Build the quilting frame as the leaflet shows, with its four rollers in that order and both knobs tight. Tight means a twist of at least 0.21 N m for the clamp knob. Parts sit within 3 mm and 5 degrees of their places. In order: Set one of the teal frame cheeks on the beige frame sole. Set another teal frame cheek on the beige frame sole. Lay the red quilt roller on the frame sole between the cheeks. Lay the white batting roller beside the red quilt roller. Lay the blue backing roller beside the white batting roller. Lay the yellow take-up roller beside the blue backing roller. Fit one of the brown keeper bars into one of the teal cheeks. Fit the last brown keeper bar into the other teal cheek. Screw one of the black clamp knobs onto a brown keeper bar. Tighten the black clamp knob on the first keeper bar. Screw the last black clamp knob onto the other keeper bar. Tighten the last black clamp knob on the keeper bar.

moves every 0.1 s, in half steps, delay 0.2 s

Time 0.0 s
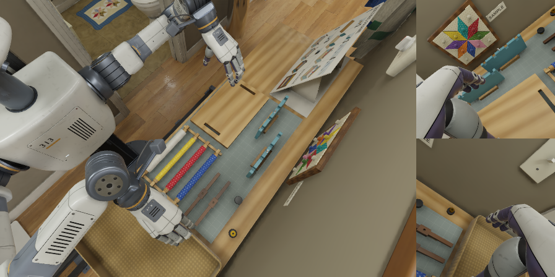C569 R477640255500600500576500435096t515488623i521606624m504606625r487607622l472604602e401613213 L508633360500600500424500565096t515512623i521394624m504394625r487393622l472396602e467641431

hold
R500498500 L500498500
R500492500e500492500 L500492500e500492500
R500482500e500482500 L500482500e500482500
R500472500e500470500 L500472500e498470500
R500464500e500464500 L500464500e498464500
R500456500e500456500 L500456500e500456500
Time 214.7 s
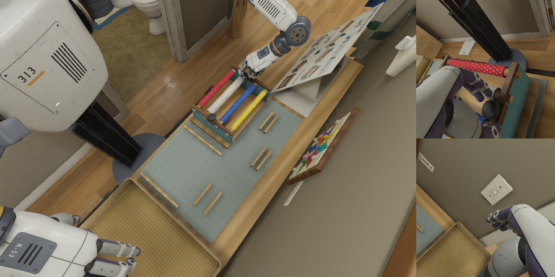C569 R457591243500600500590500456096t515488623i521606624m504606625r487607622l472604602e378575201 L541666385500600501593500536043t515482624i524424625m506424625r490459561l478460555e500587422

L498498500500380500500
Re500500500 L498498500500382498500r500500502l500500501e431492593
L500498498498386498500l500500501
L500500500498390498500r500499501
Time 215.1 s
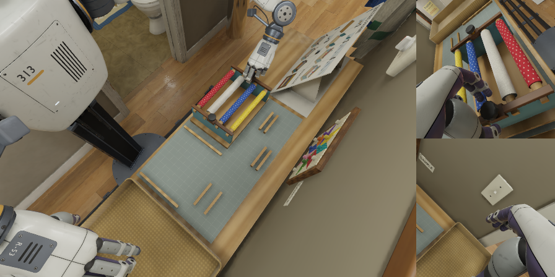C569 R457591243500600500590500456096t515488623i521606624m504606625r487607622l472604602e378575201 L541666385499600501546499589044t515482624i524424625m506424625r490461564l479461559e492586436

L498500500498402498500r500499501
L498500500498420498500
Re500500500 L500500498498430498500e464494529
L500500498500436498500
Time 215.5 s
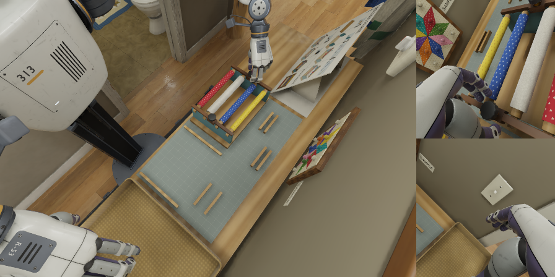C569 R457591244500600500590500456096t515488623i521606624m504606625r487607622l472604602e378575201 L541666385499600501475499597044t515482624i524424625m506424625r490460566l478461559e479585451

L500498498500438498500
L498500498500440500500
L500500500500440500500
L500500500500440500500
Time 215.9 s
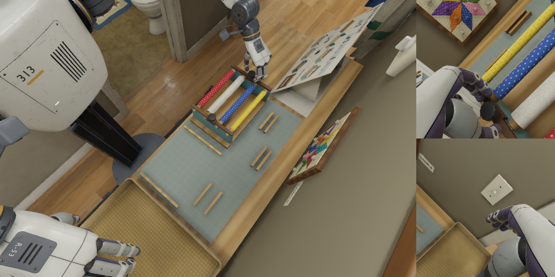C569 R457591243500600500590500456096t515488623i521606624m504606625r487607622l472604602e378575201 L541666385500600500436500576044t515482624i524424625m506424625r490460566l478461560e473585456

L502500500500436500500
L502500500500430500500
L502498498500426498500
L502498498500418498500e540488467
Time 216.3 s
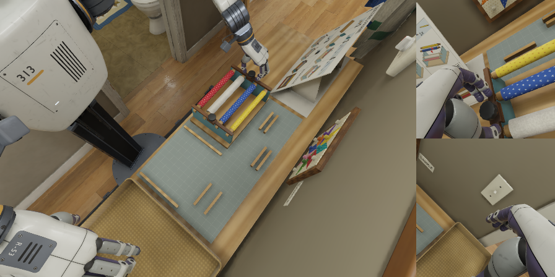C569 R457591243500600500590500456096t515488623i521606624m504606625r487607622l472604602e378575201 L541666385499600500407499536044t515482624i524424625m506424625r490460566l478461560e473585455

L502500498500400500500
L502500500500386500500e575478429
L500502500502382500500
L502500500502380500500
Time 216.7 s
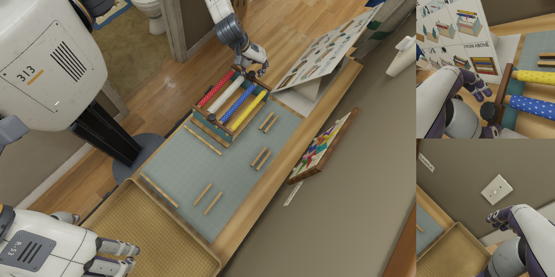C569 R457591244500600500590500456096t515488623i521606624m504606625r487607622l472604602e378575201 L541665385500600499402500482044t515482624i524424625m506424625r490460566l478461560e479583450

L500500498502380502500e567498409
Re502504500 L498500500502382502500
L498500500500382502500e545510421
L498502500500382502500
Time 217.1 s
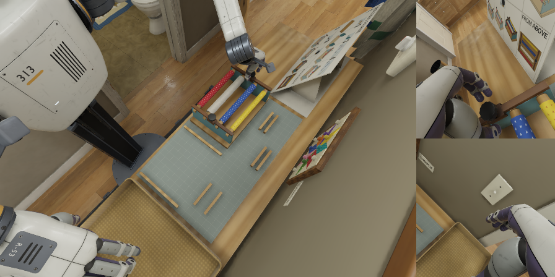C569 R457591243500600500590500456096t515488623i521606624m504606625r487607622l472604602e378575201 L542665385501600500456500410044t515482624i524424625m506424625r490460566l478461560e496582429

L500500498500380502500e527518442
L498502498500400504500
L500500498500438502500
Re500500500 L496502494498468502500e510474472
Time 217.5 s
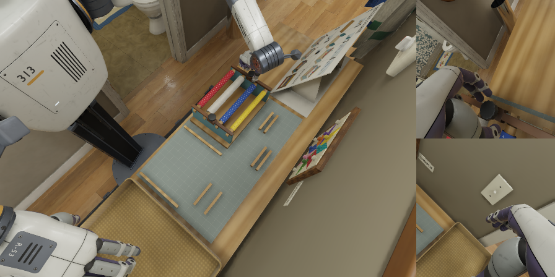C569 R457591243500600500590500456096t515488623i521606624m504606625r487607622l472604602e378575201 L541666385501600500527500404044t515482624i524424625m506424625r490460566l478461560e501585420

L496502498498478502500e513428452
L498498500500478500500e513410434
L504494504502478500500e507422434
L504496502500488500500
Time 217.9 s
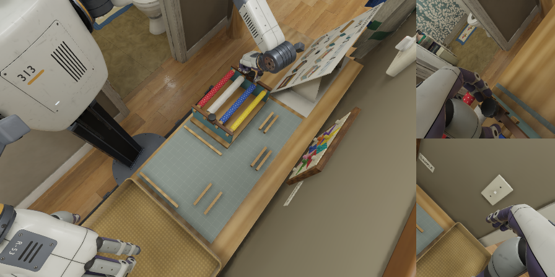C569 R457591244500600500590500456096t515488623i521606624m504606625r487607622l472604602e379575201 L541666384500600500550500413044t515482624i524424625m506424625r490460566l478461560e503580413

L504496504500496500500e500480484
hold
L500500502500500500500
Lt500498500i500502500m501501500
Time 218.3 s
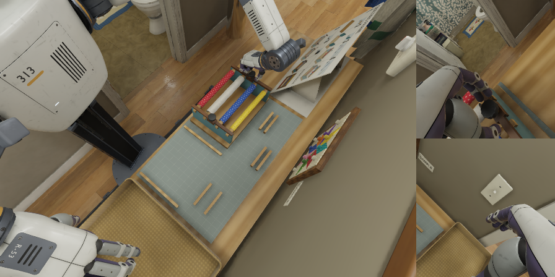C569 R457591243500600500590500456096t515488623i521606624m504606625r487607622l472604602e378575201 L541665385500600500557500418044t515482624i524424625m506424625r490460566l478461560e504570404

Lt500495500i500505500m501504500
L498502496e500508506
L498502498t500496500i500505500m500504500e500510508
Lt500497500i500505500m500504500
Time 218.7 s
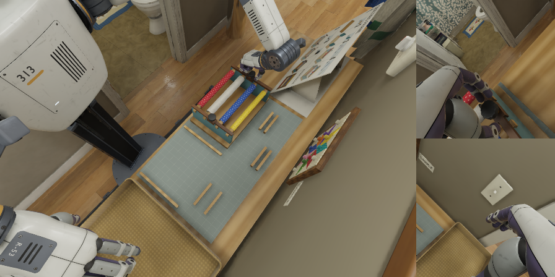C569 R457591243500600500590500456096t515488623i521606624m504606625r487607622l472604602e378575201 L541665385500600500557500418038t515479624i524427625m507426625r490460566l478461560e504570404

Lt500497500i500505500m500504500
L500500500500502500500t500497500i500505500m500504500
Lt500496500i499500500m500504500
L500500498500502500500m500504501e498504508
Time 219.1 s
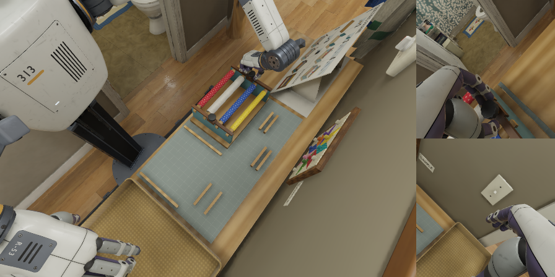C569 R457591244500600500590500456096t515488623i521606624m504606625r487607622l472604602e378575201 L541666385500600500557500418029t515476624i524432626m507431625r490460566l478461560e504571405

L500500498500508500500t500496500m500504500e498508512
L500502500500516500500t500496500m500499500e498510514
L502502500500534500500t500497499i500503499m500502499e496512522
L500502500500558500500t501491498i500507499m499506498r500500498l500500498e493516538
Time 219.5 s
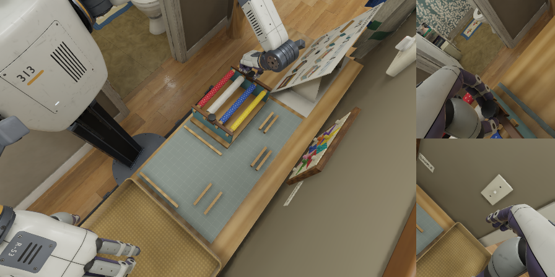C569 R457591243500600500590500456096t515488623i521606624m504606625r487607622l472604602e378575201 L541665385500600500553500415025t515472624i523431626m507434626r490460566l478461560e504572406

L500502500500586500500t501486496i499510498m499509497r500500497l501500497e485530562
L500502500498610500500t501485496m500509497r500500497e475546584
L502502500498620500500t501485495i499511497m500509497r500500497l501499497e463544597
L504500500498622498500r500500497e455534595
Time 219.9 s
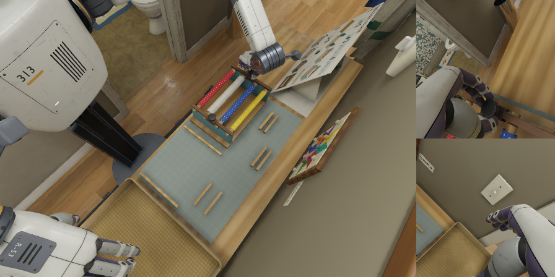C569 R457591243500600500590500456096t515488623i521606624m504606625r487607622l472604602e378575201 L541666385499600500510500400022t516471624i524432626m506435625r490460564l479461557e503575414

L504500498500624498500r500500497l500500498
L502502496500622498500r500500497l500500498e435522599
L502502496498622498500
L502502498498624500500t503483495i498508498m500507498r500499497l500499498
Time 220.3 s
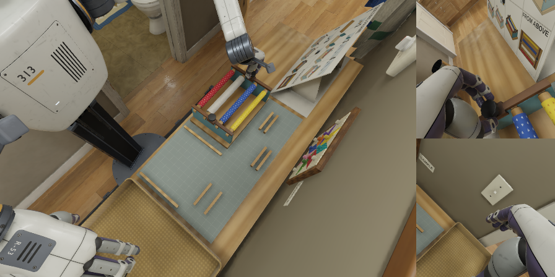C569 R457591244500600500590500456096t515488623i521606624m504606625r487607622l472604602e379575201 L541666385499600500431500428022t514471624i524434625m506436625r490460560l479460555e494582433

L502502498500616500500
L502502498500604498500
L502502498498594500500i499507498r500499499l500499499
L502502498498580500500
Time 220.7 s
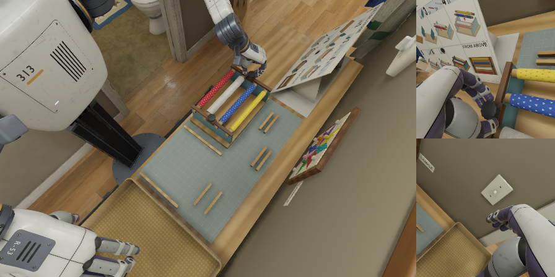C569 R457591244500600500590500456096t515488623i521606624m504606625r487607622l472604602e378575201 L541666385500600501401500510022t514472624i523434625m506437625r490459557l479459552e476586453

L502502498498568500500
L500502498498562500500m500505498r499499499
L502502500500560500500
L502502500500558500500t501484496i499506499m500504499r499499499l500500499
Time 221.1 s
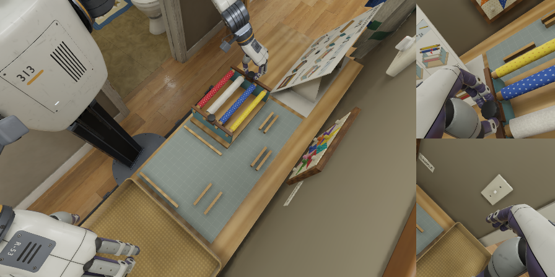C569 R457591244500600500590500456096t515488623i521606624m504606625r487607622l472604602e378575201 L541666385500600500416500554022t515472624i523434625m506437625r490458557l478458551e471587456

L500502498500560500500t501483495i499507498m500505498
L500502498500560500500t501482495i499508498m500506498
Re500498500 L502502498500562500500e520510486
L500500498500574500500t501484496i499508498m500505498
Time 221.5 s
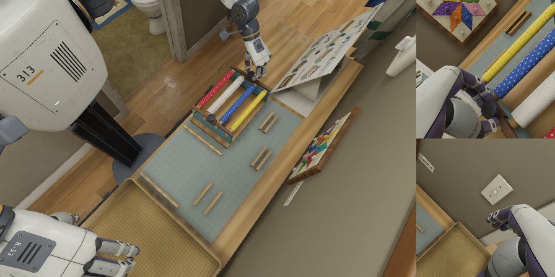C569 R457591243500600500590500456096t515488623i521606624m504606625r487607622l472604602e378575201 L541666385500600500444500583022t515472624i523434625m506436625r489457556l478458551e472587456

L500502498498586500500t501483495m500506498
L500502498500598500500t500485496m500506498
L500502498500610500500t500484496
L498502498500620502500t500483495i499509497
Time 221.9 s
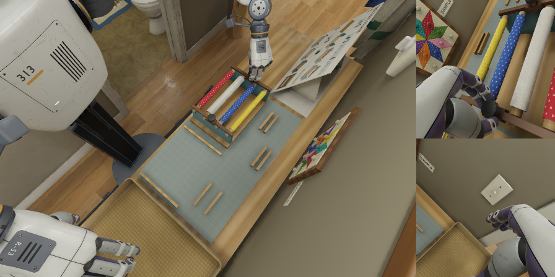C569 R457591244500600500590500456096t515488623i521606624m504606625r487607622l472604602e378575201 L541666385500600500494500600022t515471624i524433626m506436625r489457556l478458551e478589451

L498502498500624502500e577512405
L498502500502624502500m500507497
L498500500502624500500
L498500500502624500500e545500415
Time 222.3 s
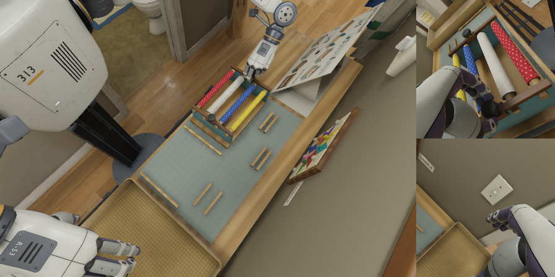C569 R457591243500600500590500456096t515488623i521606624m504606625r487607622l472604602e378575201 L541666385501600499569500572022t514471624i524433625m506436625r489457556l478458551e491592437

L498500502504624500500
L500500502504616500500
L500500502504596500500e515488464
L500500502504566500500
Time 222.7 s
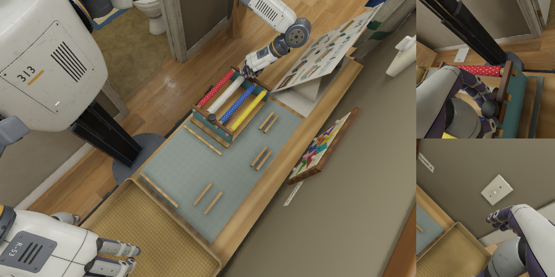C569 R457591243500600500590500456096t515488623i521606624m504606625r487607622l472604602e378575201 L541666384501600499600499495022t514471624i524434625m506436625r489457556l478458551e501592420

L500500502502534500500
L500500502502512500500t501488497i499507499m500505499
Lt501489497
L500500500
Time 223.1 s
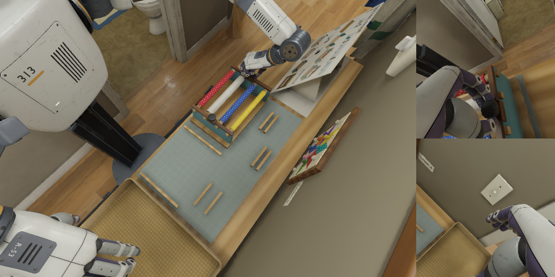C569 R457591243500600500590500456096t515488623i521606624m504606625r487607622l472604602e378575201 L541666385500600499590500457022t514471624i524433625m506436625r489457556l478458551e503590415

hold
Le502492496
Le504478492
Le506472490
Re500500500 Le504472488
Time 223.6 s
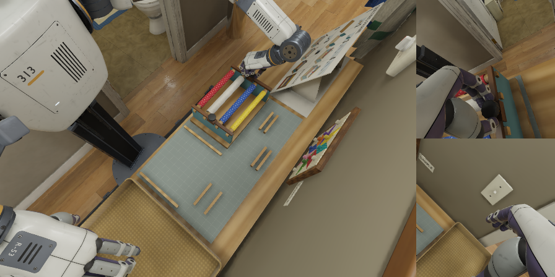C569 R457591243500600500590500456096t515488623i521606624m504606625r487607622l472604602e378575201 L541666385500600500590500457022t515472624i524434626m506436626r489457556l478458551e503590415

Lt501489497i499506498m500504498e502472488
Lt500495499i499503499m500502499
L500500500500498500500t500501500i500499500m500499500
L500500500500486500500t500503500i500497500m500497500
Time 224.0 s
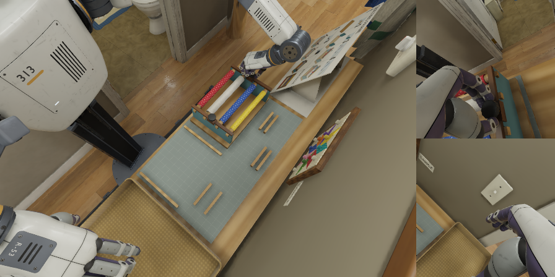C569 R457591243500600500590500456096t515488623i521606624m504606625r487607622l472604602e378575201 L541666385500600500590500457022t515472624i524434626m506436626r489457556l478458551e504584412

L500500500500470500500t500504500i500496500m500496500
L500502502500438500500t500510500i500490500m500489500r500502502l500501501
L500502502500408500500t500508500i500493500m500491500r500502506l501502505
Re500500500 L500500502498388500500i500496500r500500505l501501504e481510552
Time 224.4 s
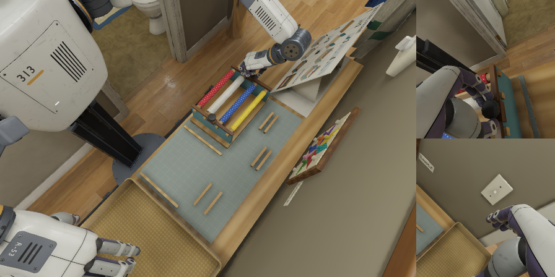C569 R457591243500600500590500456096t515488623i521606624m504606625r487607622l472604602e378575201 L541666384500600500596500471030t514475624i524430626m506432625r489457556l478458551e503585414

L502500502498382500500r500500503l500500504
L500500502498382500500r500500502l500501504
Re500500500 L498500500500380500500t501500500r500500502l501501504e449494593
L498498500500380500500r500500502
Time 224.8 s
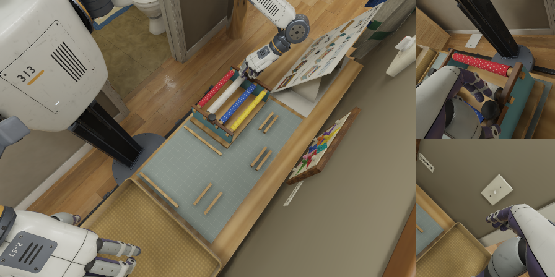C569 R457591243500600500590500456096t515488623i521606624m504606625r487607622l472604602e378575201 L541666385500600500593500536044t514482624i524424626m506424625r490459561l478460555e500586422

L498498500498382498500r500500502
Re500500500 L498498500498386498500r500500502l500500501e427492587
L500498500498392498500
L500500498498402498500r500500501
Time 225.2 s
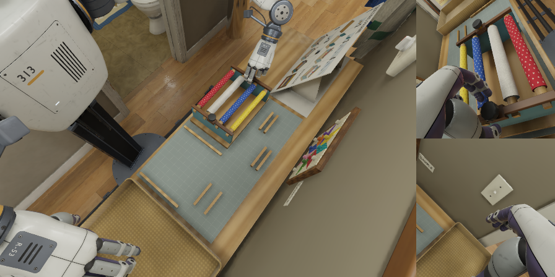C569 R457591243500600500590500456096t515488623i521606624m504606625r487607622l472604602e378575201 L541666385500600501527499596044t515482624i524424626m506424625r490459564l479461559e485585445

L500500498498420498500r500501501
L500498498500432498500
L500500498500438500500
L498500498498440500500
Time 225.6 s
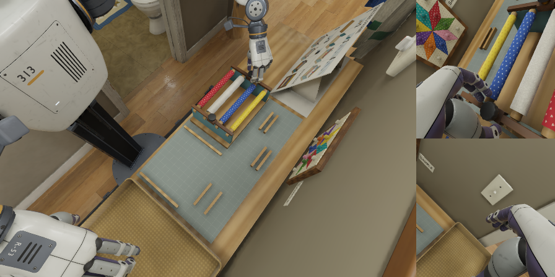C569 R457591243500600500590500456096t515488623i521606624m504606625r487607622l472604602e378575201 L541666385500600500469500595044t515482624i524424626m506424625r490459565l478461560e477585452

L498500498498442500500e482498510
L498500500500442500500
L500498498500442500500
L500500500502438500500
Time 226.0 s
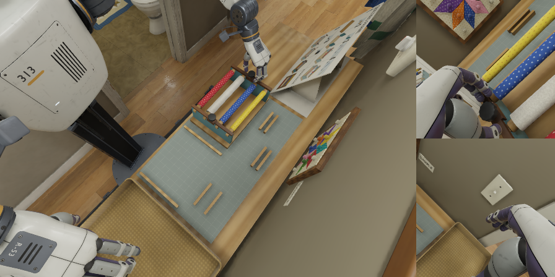C569 R457591243500600500590500456096t515488623i521606624m504606625r487607622l472604602e378575201 L541666385499600500433500574044t515482624i524424626m506424625r490460566l478461560e472585456

L502500500500432498500
L504500500500428498500e522492482
L502500500500418498500
L502498498500402500500
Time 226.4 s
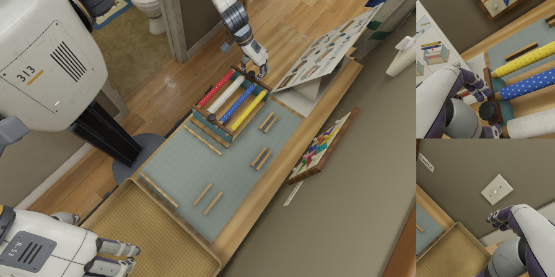C569 R457591243500600500590500456096t515488623i521606624m504606625r487607622l472604602e378575201 L541666385499600500408499540044t515482624i524424626m506424625r490460566l478461560e472585456

L502500498500388500500e575478429
L502500498502382500500
L502500500502380500500
L500502500502382502500e567500409
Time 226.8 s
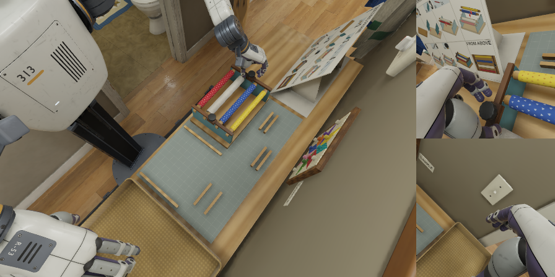C569 R457591244500600500590500456096t515488623i521606624m504606625r487607622l472604602e378575201 L541666385500600499406500466044t515482624i524424626m506424625r490460566l478461560e487581442

L500500500500382502500
L498500500500380502500e547510419
L498502500500382504500
L500500498500380504500e527514440
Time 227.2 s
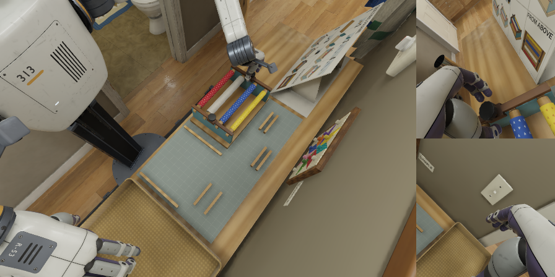C569 R457591243500600500590500456096t515488623i521606624m504606625r487607622l472604602e378575201 L542666385501600499453500412044t515482624i524424626m506424625r490460566l478461560e496582430

L498500498500394502500
L500500498500428502500
Re500498500 L496504494498462504500e510482472
L496502496498476502500e513436452
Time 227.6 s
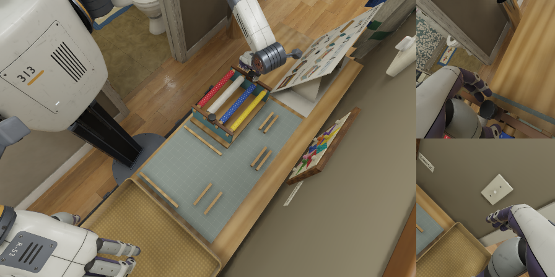C569 R457591243500600500590500456096t515488623i521606624m504606625r487607622l472604602e378575201 L541666385501600500531500405044t515482624i524424626m506424625r490460566l478461560e502585418

L498498498500478500500e513410432
L502494504502478498500e507422436
L504494504e503458460
Le500484486
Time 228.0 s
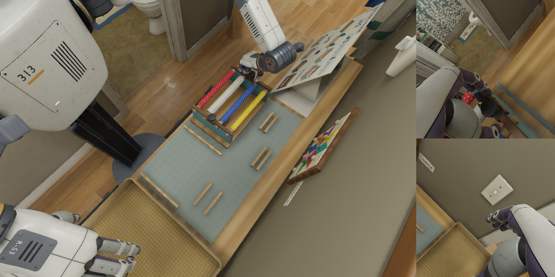C569 R457591244500600500590500456096t515488623i521606624m504606625r487607622l472604602e378575201 L541666384500600500553500415044t515482624i524424626m506424625r490460566l478461560e504572406

hold
hold
hold
hold
